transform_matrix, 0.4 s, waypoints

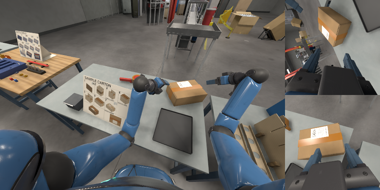R 687 -407 252, 67 23 -71, 32 -95 0, 70. L 574 -56 259, 62 -52 -58, -21 61 -77, 70. Base. Head 8 47. Camera 110 11 671, 68 9 -73, 13 -99 0
right matrix: 0.673 0.322 0.666 0.687 0.229 -0.947 0.226 -0.407 0.704 0.001 -0.711 0.252; gripper: 0.070
left matrix: -0.756 -0.208 0.621 0.574 -0.598 0.606 -0.525 -0.056 -0.268 -0.768 -0.582 0.259; gripper: 0.070
base: 0.000 0.000 0.000
head: 0.135 0.819

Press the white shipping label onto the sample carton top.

right matrix: 0.671 0.323 0.667 0.686 0.230 -0.946 0.228 -0.408 0.705 0.000 -0.709 0.253
left matrix: -0.756 -0.207 0.621 0.573 -0.598 0.606 -0.525 -0.057 -0.268 -0.768 -0.582 0.259
head: 0.133 0.818
